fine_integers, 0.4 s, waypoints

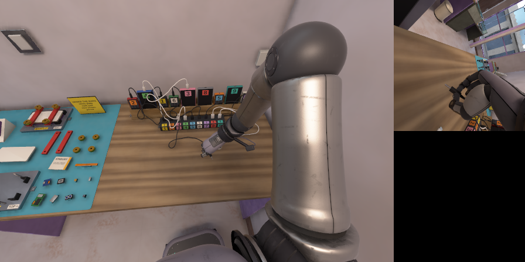R 410 -142 926, 27 7 -96, -29 96 -1, 0, tips 15 30 90, 16 46 91, 5 38 53, -8 36 47. Base. Head -15 53. Camera 122 -20 1485, 58 -15 -80, -26 -97 0
41032,-14247,92560,-4215,28246,490,0,1546,2963,8982,1563,4569,9141,527,3760,5328,-824,3561,4744,0,0,0,-2587,9294

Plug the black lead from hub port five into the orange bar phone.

47616,-18623,100659,-1355,23693,411,0,1683,4077,8372,1795,3563,8483,527,3767,5326,-820,3483,4801,-4,-22,-6,-2591,9294
